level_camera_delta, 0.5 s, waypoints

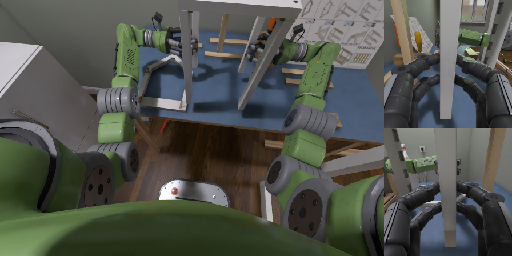R 213 375 504, -99 0 14, 14 -1 99, 14, tips 18 -15 146, 18 16 146, -18 16 146, -18 -14 146. L 8 374 533, 99 0 -14, -14 0 -99, 14, tips 18 15 146, 18 -16 146, -18 -16 146, -18 14 145. Base. Camera 550, 0 90 44, 100 0 0

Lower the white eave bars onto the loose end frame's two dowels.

R500499500499500500486t500539473i500447455m500448457r500550459 L500499500499500500486t500461472i500553456m500552457r500451460 B500523500
